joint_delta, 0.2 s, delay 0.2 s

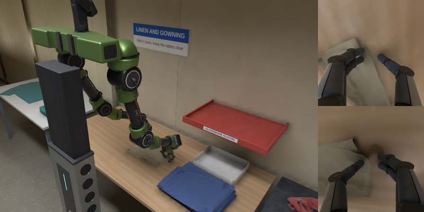R joints 3 9 58 51 -69 63, 517 -147 21, 19 11 -98, 1 -99 -11, 30, tips 0 -24 146, 12 23 147, -12 23 146. L joints -10 19 48 11 -36 160, 563 127 20, -14 6 -99, 91 -39 -16, 30, tips 0 24 145, 12 -23 147, -12 -23 147. Torso joints 804. Base. Camera -600 -1007 1107, 69 58 -43, 65 -76 1

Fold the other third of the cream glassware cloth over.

R498502493506502497489t500506500i500493500m500495500 L502503494502492498490t500496501i500505500m500505500 B500500500
